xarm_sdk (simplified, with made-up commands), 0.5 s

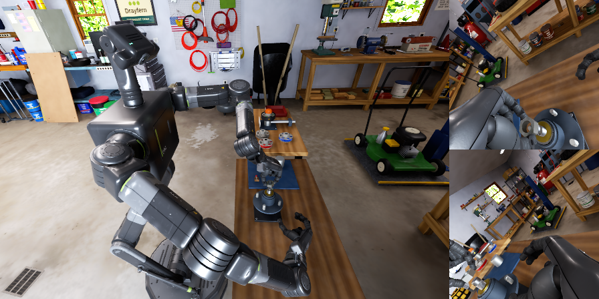R 527 -136 120, -34 92 -17, 94 35 0, 55, tips 15 12 125, 23 82 126, 7 82 125, -10 40 66, -21 40 59. L 469 3 173, -1 0 -100, -96 -28 1, 14, tips 15 -26 124, 15 -64 125, 7 -45 63, -10 -43 55, -22 -42 51. Base. Camera 349 -615 776, -8 81 -57, 100 7 -4
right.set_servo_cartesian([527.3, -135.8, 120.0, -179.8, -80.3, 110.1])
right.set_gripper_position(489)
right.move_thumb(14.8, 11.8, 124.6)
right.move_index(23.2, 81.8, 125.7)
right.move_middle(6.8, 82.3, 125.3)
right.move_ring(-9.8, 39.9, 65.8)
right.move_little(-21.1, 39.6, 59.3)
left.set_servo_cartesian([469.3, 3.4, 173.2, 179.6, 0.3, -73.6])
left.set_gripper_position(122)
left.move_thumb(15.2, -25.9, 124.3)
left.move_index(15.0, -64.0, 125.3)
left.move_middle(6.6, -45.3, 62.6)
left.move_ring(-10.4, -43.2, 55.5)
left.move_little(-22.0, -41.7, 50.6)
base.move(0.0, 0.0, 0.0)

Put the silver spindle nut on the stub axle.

right.set_servo_cartesian([527.4, -135.7, 120.4, -179.9, -80.3, 110.2])
right.set_gripper_position(488)
right.move_thumb(14.8, 11.6, 124.6)
right.move_index(23.2, 82.0, 125.7)
right.move_middle(6.8, 82.5, 125.2)
right.move_ring(-9.9, 39.8, 65.7)
right.move_little(-20.9, 39.6, 59.4)
left.set_servo_cartesian([468.8, -1.1, 173.6, 179.7, -0.1, -75.1])
left.set_gripper_position(0)
left.move_thumb(17.2, -46.5, 118.4)
left.move_index(18.6, -44.5, 118.5)
left.move_middle(6.6, -44.6, 62.7)
left.move_ring(-10.6, -43.5, 55.2)
left.move_little(-21.6, -41.6, 50.6)
base.move(0.0, 0.1, 0.0)
